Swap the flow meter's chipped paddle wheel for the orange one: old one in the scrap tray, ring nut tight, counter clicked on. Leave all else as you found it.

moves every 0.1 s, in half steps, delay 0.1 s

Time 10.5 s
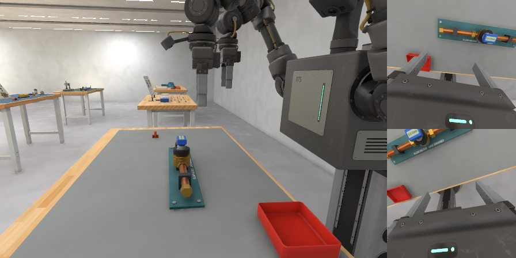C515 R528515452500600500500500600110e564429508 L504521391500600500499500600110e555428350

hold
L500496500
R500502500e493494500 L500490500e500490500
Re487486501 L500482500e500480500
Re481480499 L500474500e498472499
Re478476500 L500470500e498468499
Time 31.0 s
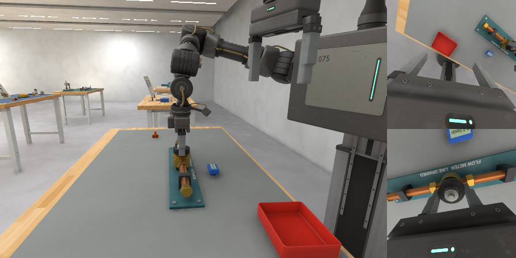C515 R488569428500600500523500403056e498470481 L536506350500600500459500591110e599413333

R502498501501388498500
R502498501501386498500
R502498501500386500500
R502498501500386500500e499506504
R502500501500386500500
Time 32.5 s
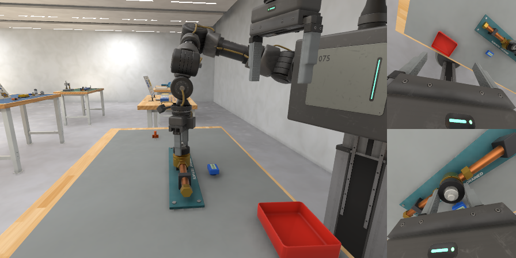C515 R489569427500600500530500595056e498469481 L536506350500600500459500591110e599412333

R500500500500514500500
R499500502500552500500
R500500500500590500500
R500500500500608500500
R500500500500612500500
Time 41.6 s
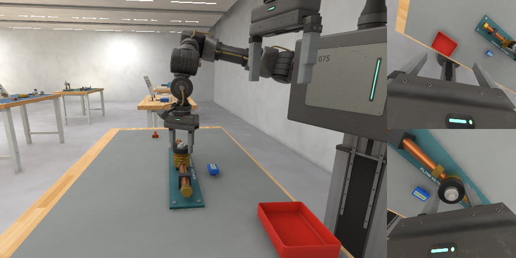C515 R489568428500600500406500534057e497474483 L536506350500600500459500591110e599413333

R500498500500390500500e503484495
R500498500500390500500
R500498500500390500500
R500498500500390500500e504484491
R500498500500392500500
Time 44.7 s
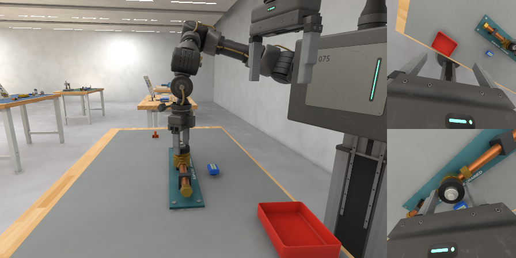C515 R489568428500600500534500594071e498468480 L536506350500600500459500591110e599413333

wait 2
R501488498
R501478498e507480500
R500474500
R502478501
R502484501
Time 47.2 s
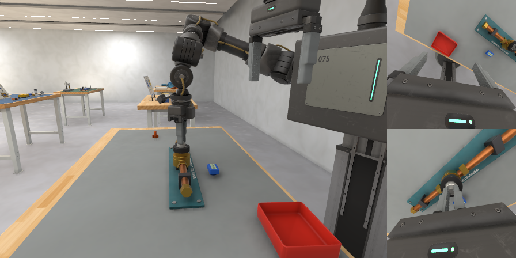C515 R489560428500600500535500594012e501462481 L536506350500600500459500591110e600413333

R500474500
R497470501500502500500
R493470500500506500500
R473482496500514500500
R451498493500522500500
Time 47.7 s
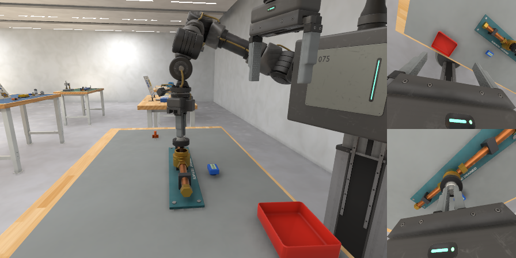C515 R488553428500600500536500593012e502458482 L536506350500600500459500591110e600413333

R435516492500530500500
R424532491500536500500
R425546492502538501500
R434556493501536503500
R449566494501536503500
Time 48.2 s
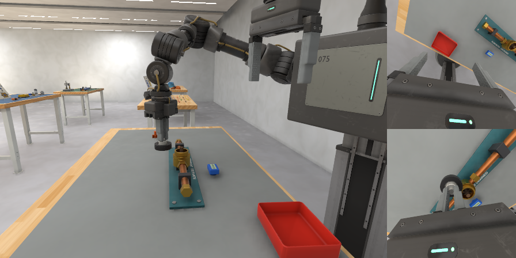C515 R471559426501600500561499579012e499465475 L536506350500600500459500591110e600413333

R465572495499536502500
R481562499499524502500
R493548500499512502500e490544500
R500522500
R503506499500502500500
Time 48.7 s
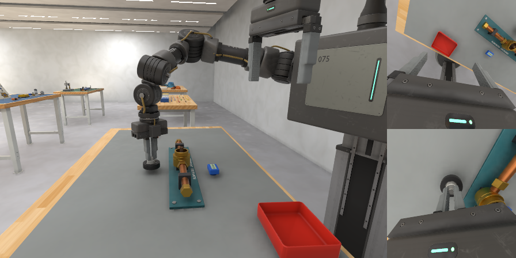C515 R463575425500600500578500562012e495478470 L536506350500600500459500591110e600413333

hold
hold
R500500500
R499504502
R500510500
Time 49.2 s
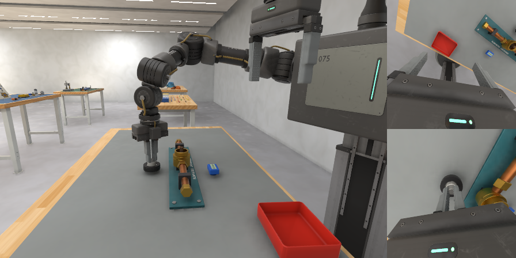C515 R463576425500600500579500561012e495479470 L536506350500600500459500591110e599413333

R500514500
R500512500
R500508500
R502506501
R502504501500500500518
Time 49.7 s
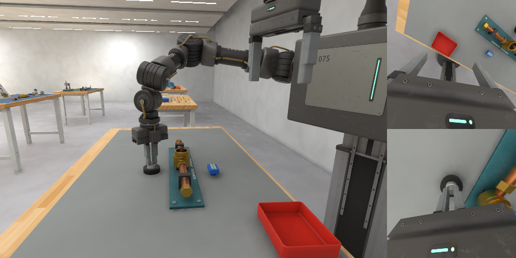C515 R463579425500600500579500561012e494481470 L536506350500600500459500591110e599413333

hold
hold
hold
hold
hold
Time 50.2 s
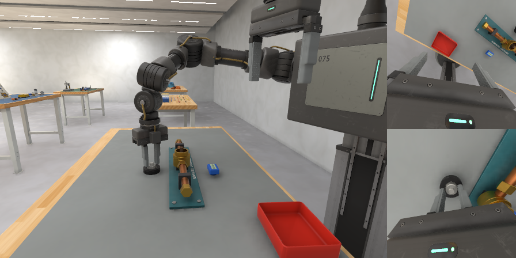C515 R463579425500600500579500561030e494482470 L536506350500600500459500591110e599413333

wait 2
R501482498
R503464499500496500500
R516452501500484500500
R534448504500472500500
R559444507500460500500
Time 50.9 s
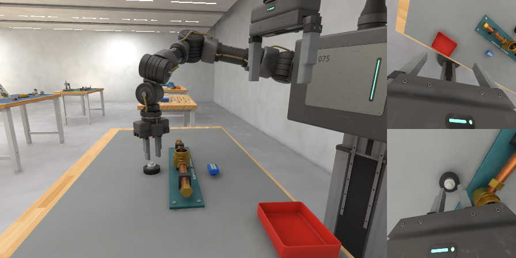C515 R465572425500600500574500567030e495477471 L536506350500600500459500591110e599413333

R579446509500452500500
R585456510500452500500
R581470510501456498500
R563490507501466498500
R541506504501478498500
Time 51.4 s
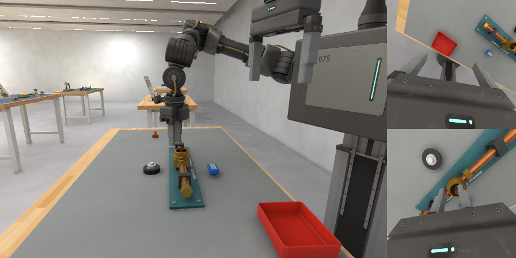C515 R485560427499600500541500591030e499466481 L536506350500600500459500591110e599413333

R519518501499488497500
R507522500
R502522501500500500500
R500520500500502500476
R500512500500500500500
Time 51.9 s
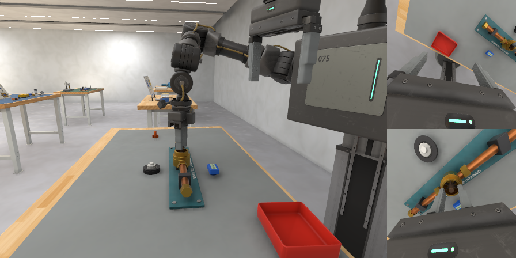C515 R489565428500600500534500594030e499468482 L536506350500600500459500591110e599413333

hold
hold
hold
hold
R501484498
R501470498
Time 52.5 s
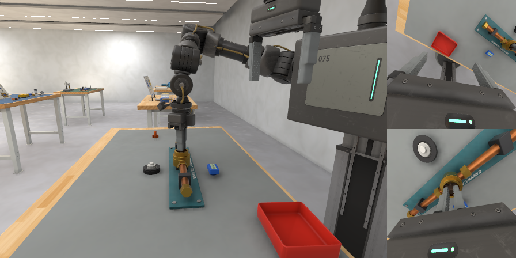C515 R489566428500600500534500594012e498469482 L536506350500600500459500591110e599413333

R500462500
R501460498e511470502
R506460495e511468498
R513462485499500502500
R529466464496500502500
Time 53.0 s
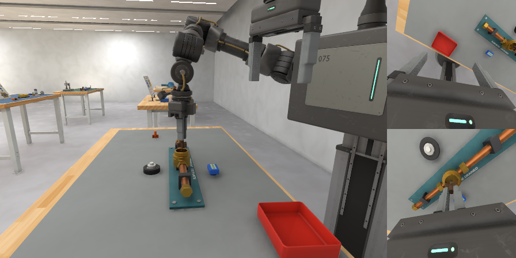C515 R489556427500600500534500594012e500463482 L536506350500600500459500591110e599413333

R546472444494500501500
R562482428493500500500
R570490420492500502500
R572496416492500502500e502490426
R572500416492500502500e505492419
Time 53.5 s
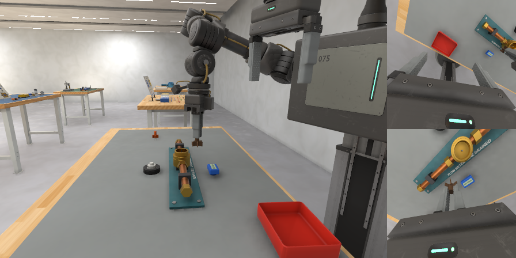C515 R504551410498600494534506594012e501459473 L536506350500600500459500591110e599413333

R570502417492500502500e505496419
R571506418492500502500e509500416
R571508415492500502500
R571512418492500502500
R570512417492500502500
